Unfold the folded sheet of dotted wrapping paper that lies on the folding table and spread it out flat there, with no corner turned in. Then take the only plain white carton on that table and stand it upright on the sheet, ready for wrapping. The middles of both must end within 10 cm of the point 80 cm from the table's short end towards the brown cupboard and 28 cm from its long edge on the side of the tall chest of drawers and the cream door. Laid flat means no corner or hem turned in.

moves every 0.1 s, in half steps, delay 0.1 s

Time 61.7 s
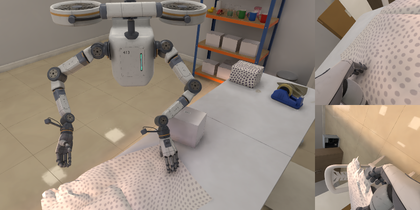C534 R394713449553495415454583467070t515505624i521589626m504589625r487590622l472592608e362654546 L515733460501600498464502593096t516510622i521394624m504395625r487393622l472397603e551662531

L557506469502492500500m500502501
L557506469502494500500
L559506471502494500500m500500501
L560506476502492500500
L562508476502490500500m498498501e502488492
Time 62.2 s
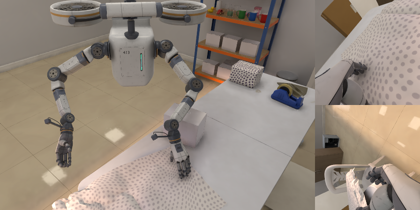C534 R394713449553495415454583467070t515505624i521589626m504589625r487590622l472592608e362654546 L527733452501600498459502591096t515508623i521394624m505397625r487393622l472397603e552660530

L562508478502490500500t501502500m498498501
L563508482502490500500t501504500m498496501
L568508488502490498500m497493500
L571508490502490498500t499502500m496492500
L575508493504488499500m495492499
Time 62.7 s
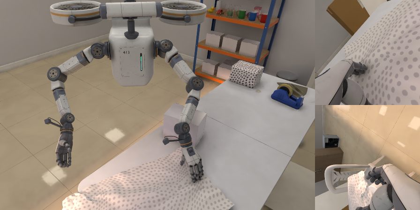C534 R394713449553495415455583467070t515505624i521589626m504589625r487590622l472592608e363654546 L541733446500600497454503589096t516512623i521395624m507400627r488393622l472397603e552658528

L579508494504488499500m495490498
L569506500504488501500m496493498
L566506508502488500500
L561504513502492500500t500499500
L558502518502494498500m499500500
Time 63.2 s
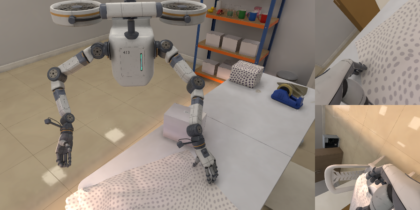C534 R394713449553495415454583467070t515505624i521589626m504589625r487590622l472592608e363654546 L560733446501600499446501584096t515513622i521394624m502389624r487393622l472397603e554657529

L554502524500494500500m499502501
L549502529500494500500m501503501e525488519
L546502536500494500500m502504501
R500502500 L545502540t499499501m502504501
L544502544500498500500m501504500
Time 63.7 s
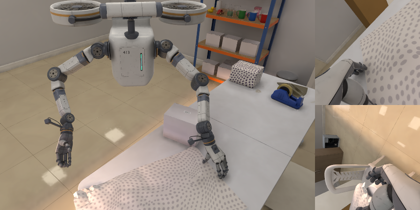C534 R394713449553495415454583467070t515505624i521589626m504589625r487590622l472592608e363654546 L573734454501600499442502581096t515512623i521394624m504392625r487393622l472397603e561654535

L542502545502498500500t499499500
L544502546502496500500m500503500
L544502546
L544502546500498500500
L542500543500498500500m500501501
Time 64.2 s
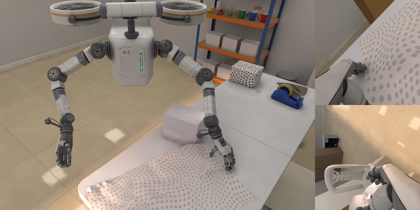C534 R394713449553495415455583467070t515505624i521589626m504589625r487590622l472592608e363654546 L585734466501600499440502580096t515511623i521394624m504395625r487393622l472397603e568651545

L528500530t500501500m500500501
L512500513
hold
L500502500500498500500
hold
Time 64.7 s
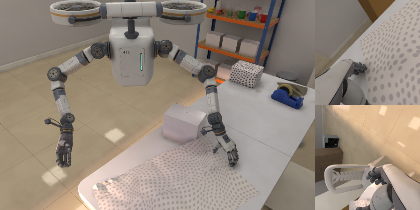C534 R394713449553495415454583467070t515505624i521589626m504589625r487590622l472592608e363654546 L589734470501600499439502579096t515512623i521394624m504394626r487393622l472397603e570650548

Lm499500500
hold
hold
Lm500499499
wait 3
Lt501500500
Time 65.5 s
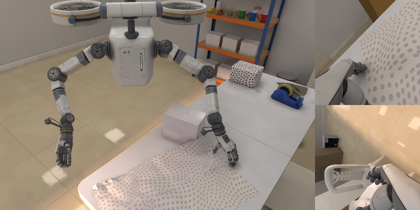C534 R394713449553495415454583467070t515505624i521589626m504589625r487590622l472592608e363654546 L589734470501600499439501579096t515512623i521394624m504393625r487393622l472397603e570650548

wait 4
Lt500499500
hold
hold
Lt500498500
Lt500497500
Lt501496501
hold
hold
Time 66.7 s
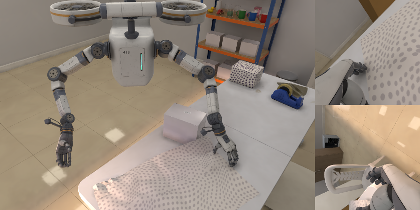C534 R394713449553495415454583467070t515505624i521589626m504589625r487590622l472592608e363654546 L589734470501600499439501579096t515510623i521394624m504393625r487393622l472397603e570650548

Lt500498500
hold
L500500500500500500500
Lt500499501
Lt500499501
hold
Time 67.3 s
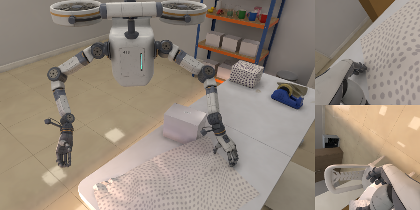C534 R394713449553495415454583467070t515505624i521589626m504589625r487590622l472592608e363654546 L589734470501600499439501579096t516508624i521394624m504393625r487393622l472397603e570650548

hold
L500502500t500500499
hold
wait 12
Lt501500501
L500492500
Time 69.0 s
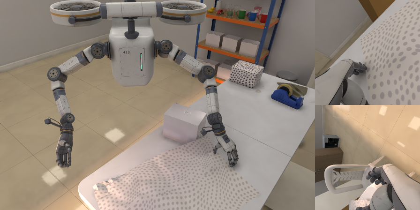C534 R394713449553495415454583467070t515505624i521589626m504589625r487590622l472592608e363654546 L589734470501600499439501579096t515508623i521394624m504393625r487393622l472397603e570650548

L500474500
L495460495t500502500
L484458490500504500500t499504500
L465464483500508500500
L445472470500512500500
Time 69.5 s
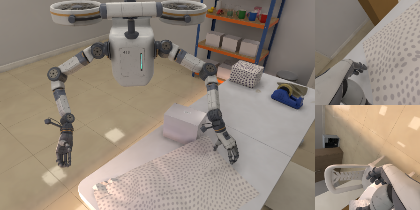C534 R394713449553495415454583467070t515505624i521589626m504589625r487590622l472592608e363654546 L587726468501600499440502580096t516511623i521394624m504393625r487393622l472397603e573646550

L427480460502516502500e492496478
L421482459502518502500
L421488459500518500500
L424496462500518500500
L426506464500518500500
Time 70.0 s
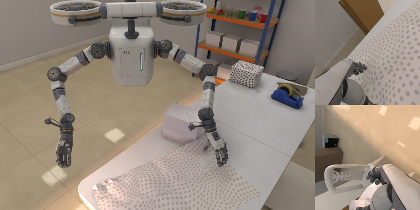C534 R394713449553495415454583467070t515505624i521589626m504589625r487590622l472592608e363654546 L567720459501600499453501588096t515512623i521394624m504393625r487393622l472397603e569647542

L427516467500518500500
L431522469500518500500
L440526473500516500500
L451530480500510500500
L468534487500504500500
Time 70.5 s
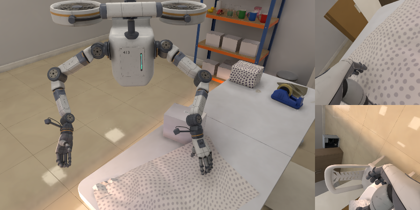C534 R394713449553495415454583467070t515505624i521589626m504589625r487590622l472592608e363654546 L549725450501600499467501595096t515512623i521394624m504393625r487393622l472397603e561653534

L481534492e479512483
L493530496
L498522498
L500518500
L500514500
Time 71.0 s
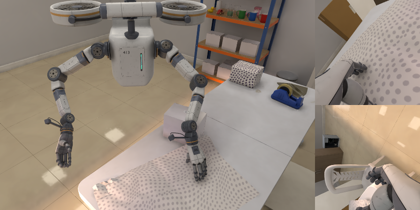C534 R394713449553495415454583467070t515505624i521589626m504589625r487590622l472592608e363654546 L545733449501600499468501595096t515512623i521394624m504393625r487393622l472397603e557656531

Lm500500501
Lm500500501
hold
hold
Lm501500501
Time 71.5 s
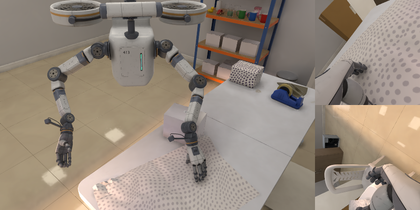C534 R394713449553495415455583467070t515505624i521589626m504589625r487590622l472592608e363654546 L545733448501600498468502595096t515513623i521394624m504394625r487393622l472397603e557656531

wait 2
L514510493
L528510483502496502500m501499501
L537510481502494500500t500498500
L540510486504494501500
L543510490504492501500m499499500
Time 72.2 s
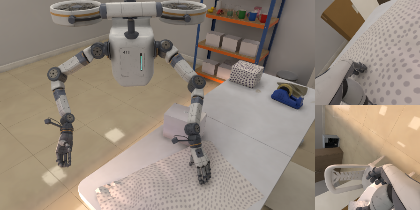C534 R394713449553495415455583467070t515505624i521589626m504589625r487590622l472592608e363654546 L550733444501600497466503594096t515512622i521394624m506394626r487393622l472397603e555656529

L544510495502488500500t500500499m498500500
L543510501502488500500t500501500
L546508505504488501500t500501500m497500501
L547508510504486501500t500503499
L544508513502486500500t499504498m498500500
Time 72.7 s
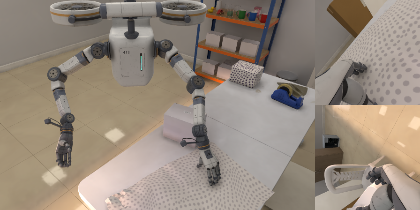C534 R394713449553495415455583467070t515505624i521589626m504589625r487590622l472592608e363654546 L562733443501600498456502590096t515513622i521394624m504392626r487393622l472397603e553656527

L543508519502488500500t499503499
L550508525504488499500t500499501m497502500
L549508529504488499500t500497502
L546506532504488501500
L550506537504488501500t499497501m497503501
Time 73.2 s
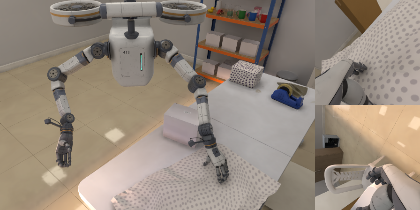C534 R394713449553495415455583467070t515505624i521589626m504589625r487590622l472592608e363654546 L572734447500600498448502585096t519514622i521394624m505392625r488393622l472397603e556655530

L553508540502490498500t495497501
L547508538502490498500t496497501
L547508538504490499500
L549508539504490501500m498503501e519490518
L547508538502492500500t494498500e519490518
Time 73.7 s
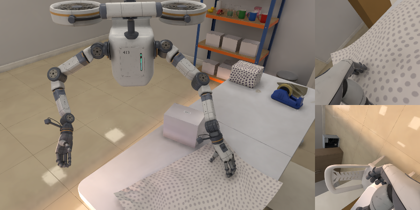C534 R394713449553495415455583467070t515505624i521589626m504589625r487590622l472592608e363654546 L584734455500600498442502581096t516512623i521394624m504393625r487393622l472397603e562654536

L531508527502494498500
L512508513
hold
Lt500499500m500502500
hold
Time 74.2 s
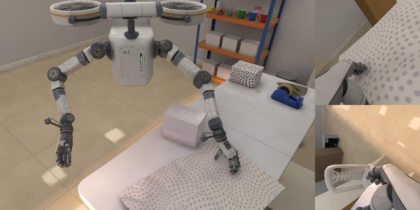C534 R394713449553495415454583467070t515505624i521589626m504589625r487590622l472592608e363654546 L588734458501600498440502580096t513512623i521394624m502394625r487393622l472397603e563653537

Lt501499501
Lt501499501
Lt502499501m500502501
Lm501502501
hold
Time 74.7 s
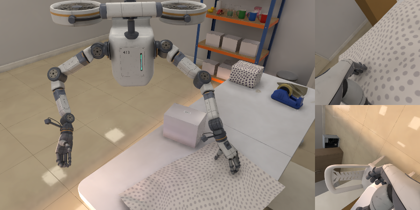C534 R394713449553495415455583467070t515505624i521589626m504589625r487590622l472592608e363654546 L588734458501600498440502580096t514511623i521394624m503394625r487393622l472397603e563653537

Lt502500500
hold
Lt502500500
hold
Lt502500500
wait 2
L507508514504496501500t502499500
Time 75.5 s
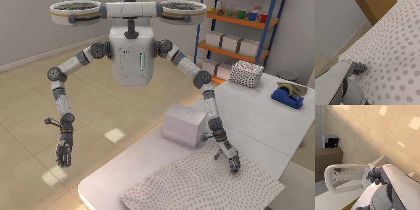C534 R394713449553495415455583467070t515505624i521589626m504589625r487590622l472592608e363654546 L588734458502600498439502580096t515512623i521394624m504394625r487393622l472397603e563653537

L516508524504492501500
L523508529506490499500t501499500
L523508529506490499500t500498500
L523508529506490499500
L523508529506490499500t499498500
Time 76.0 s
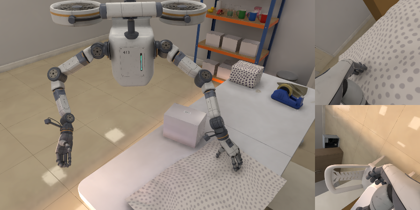C534 R394713449553495415455583467070t515505624i521589626m504589625r487590622l472592608e363654546 L593734464503600501434501575096t517510623i521394624m505393625r487393622l472397603e565652540

L524508532506490499500t499498500
L524508532506490499500t499498501m499504501
L524508532506490499500t499497501
L524508532506490501500
L524508532506490501500t500498500
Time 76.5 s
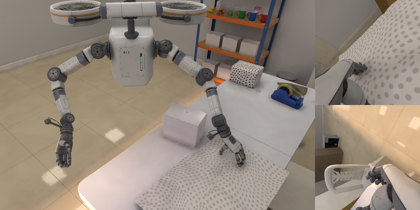C534 R394713449553495415455583467070t515505624i521589626m504589625r487590622l472592608e363654546 L600734470505600504428501569096t516508623i521394624m504393625r487393622l472397603e567651543

L524508534506490499500
L524508534506490499500
L526508534504490501500m499504501
L526508534504490501500
L522508531506492499500
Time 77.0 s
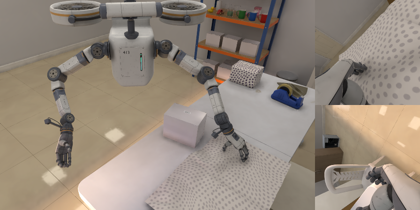C534 R394713449553495415455583467070t515505624i521589626m504589625r487590622l472592608e363654546 L606734478506600506422501563096t516508623i521394624m504394625r487393622l472397603e569650547

L514506521
hold
L501506506502498502500m499503501
hold
hold
Lt499500500
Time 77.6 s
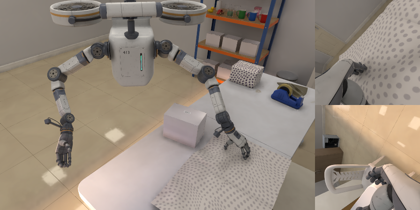C534 R394713449553495415455583467070t515505624i521589626m504589625r487590622l472592608e363654546 L608734480507599508421501561096t516508623i521394624m504394625r487393622l472397603e570650547

hold
hold
hold
Lt500501501
Lt501501500
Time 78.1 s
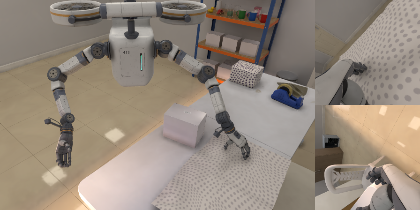C534 R394713449553495415455583467070t515505624i521589626m504589625r487590622l472592608e363654546 L608734480507599508421501561096t515509623i521394624m504394625r487393622l472397603e570650547

Lt501499500
hold
hold
Lt501499500m500502501
hold
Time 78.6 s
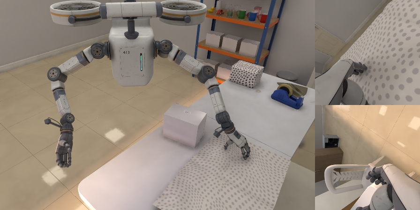C534 R394713449553495415455583467070t515505624i521589626m504589625r487590622l472592608e363654546 L608734480507599508421501561096t515508623i521394624m504394625r487393622l472397603e570650547

hold
hold
Lt501499501m500502500
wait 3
Lt500500499
L500508502m500502501
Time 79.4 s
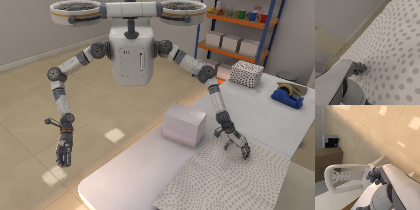C534 R394713449553495415455583467070t515505624i521589626m504589625r487590622l472592608e363654546 L608734480506599508421500561096t516507624i521394624m504394625r487393622l472397603e570650547

hold
Lt500499501m500501501
Lt500502501
Lt500503501
hold
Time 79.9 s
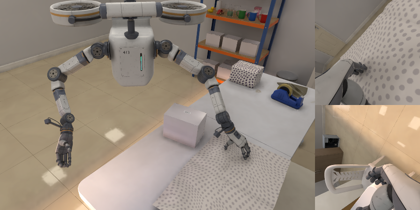C534 R394713449553495415455583467070t515505624i521589626m504589625r487590622l472592608e363654546 L608734480507599508421500561096t515508624i521394624m504395626r487393622l472397603e570650547

Lt500505498
Lm500499500
Lt500506498
Lt500501500m500499500
Lt500499501
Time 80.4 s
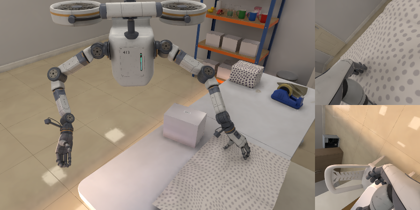C534 R394713449553495415455583467070t515505624i521589626m504589625r487590622l472592608e363654546 L608734480507599508421501561096t515513622i521394624m504395625r487393622l472397603e570650547

Lm501498500
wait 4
Lm501498501
hold
Lt500498501
hold
hold
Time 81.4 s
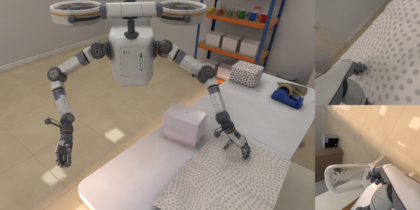C534 R394713449553495415455583467070t515505624i521589626m504589625r487590622l472592608e363654546 L608734480507599508421501561096t515512623i521394624m504393626r487393622l472397603e570650547

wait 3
Lm500499500
Lm501500500 E505499
Lm501500500 E525498
Lm500501500 E557497
E591496
E614495
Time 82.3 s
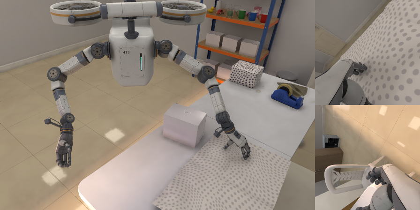C534 R394713449553495415455583467070t515505624i521589626m504589625r487590622l472592608e363654546 L608734480507599508421501561096t515512623i521394624m504393625r487393622l472397603e570650547

E620494
Lm500501501 E608495
Lt500499500 E579496
hold
hold
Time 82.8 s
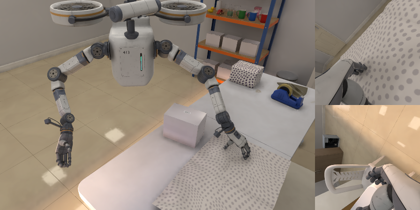C534 R394713449553495415455583467070t515505624i521589626m504589625r487590622l472592608e363654546 L608734480507599508421500561096t515512623i521394624m504393625r487393622l472397603e570650547

hold
Lm500502501
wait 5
Lt501499500
hold
Lt501498500
hold
Lt500497500
R516498498500494500500 L502506509
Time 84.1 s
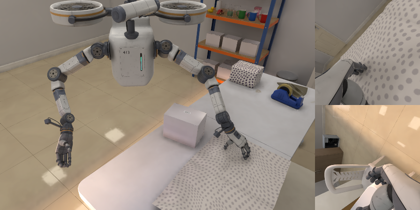C534 R394713449553495415455583467070t515505624i521589626m504589625r487590622l472592608e363654546 L608734480507599508421501561096t516510623i521394624m504393625r487393622l472397603e570650547

R552492494500482500500 L508506521504498502500t500497501m501502501
R583488488498472501500 L516506533506498501500
R595486487498468501500 L517506537t500501501m500503500
R597484491498466501500 L518506539504498499500t500502500m499504500
R595478495496464501500 L518506539t500504499
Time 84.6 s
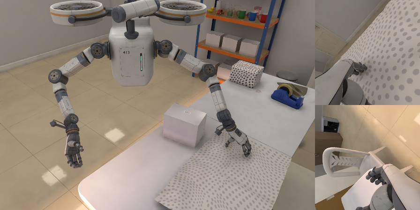C534 R415710447572494430464582456070t515505624i521589625m504589625r487590622l472592608e366657541 L612734487508599510420501561096t516510624i521394624m505394625r487393622l472397603e572648552

R593474499496464501500 L518506539504500499500t499503499
R590474504494466502500 L520506537504500499500
R588468505491466502500 L520506537504498499500m499501501
R585468507490466500500 L518504539504498499500t500500499m499500501
R584464510488464501500 L518504539
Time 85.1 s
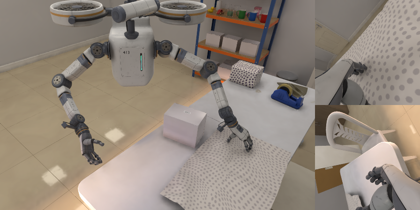C534 R437703448589491455478579442070t515505624i521589625m504589625r487590622l472592608e370661539 L617735495509599512420501560096t515512623i521394624m504395625r487393622l472397603e574647556

R583462516486464501500 L520504537504498499500t500499500
R580456518484466499500 L519504536504498499500t500501501
R575458522484466499500 L517504537504500499500
R572456524483464500500 L518504539504500499500
R569456526481466501500 L518504539504498499500m500500499
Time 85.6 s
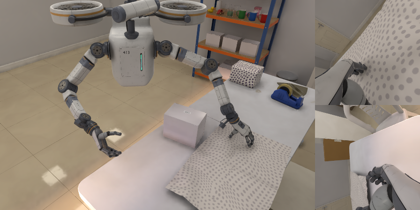C534 R461691455599487491502569427070t515505624i521589625m504589625r487590622l472592608e379669535 L623735505511598514420501560096t515512623i521394624m504395626r487393622l472397603e576644561

R564456530480466500500 L520504540504498499500
R559456533482466499500 L519504536503498498500
R556456533480468497500 L519502536503498498500i501501500m500499500
R553456535479468498500 L519502536504500499500
R550458538479468498500 L519502536504500499500
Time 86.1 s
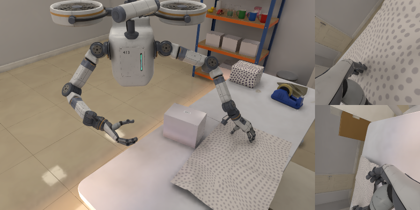C534 R477679465596488524527554420070t515505624i521589625m504589625r487590622l472592608e385671529 L628735514513598517419500559096t515512623i522394624m504394625r487393622l472397603e577642564

R544458540478468497500 L519502536505498496500
R541458539478470497500 L519502536
R537460540478470497500 L518502534503500498500i499502500
R534462542478470497500 L519502536504500499500
R531464542476470495500 L519502536504498499500i499503501
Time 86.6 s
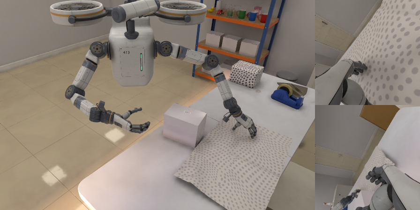C534 R487669476586492550549538422070t515505624i521589625m504589625r487590622l472592608e390671525 L632735523515597520419501558096t515513623i521394623m504394625r487393622l472397603e578640566

R528464541476470495500 L518500534503498498500i500505502
R525464544476470495500 L518500534503500498500i500507502
R522466546475472493500 L516502533503500498500i500507502
R522466546475472493500 L518502534503498498500i500507502
R518470539479476495500 L516502528i500507502
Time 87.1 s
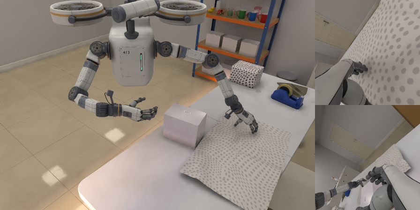C534 R493659490567503574573516433070t515505624i521589625m504589625r487590622l472592608e397670518 L638735533517596522418501557096t515513623i521400626m504394625r487393622l472397603e578639569

R511482522489486498500 L507502517503500500500
L499504506
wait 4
R502500499
hold
Li500502500
hold
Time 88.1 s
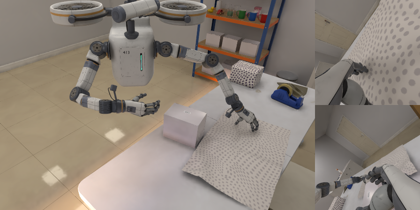C534 R494657493563507578577512437070t515505624i521589625m504589625r487590622l472592608e399669517 L640735535518596523418501557096t515513623i520403626m504394625r487393622l472397603e578639569

Li500504501
hold
L501506502498502501500
L506508501495504504500i501502500
L508508501496504505500
L508508501498506504500i501501500
L508510501498506504500
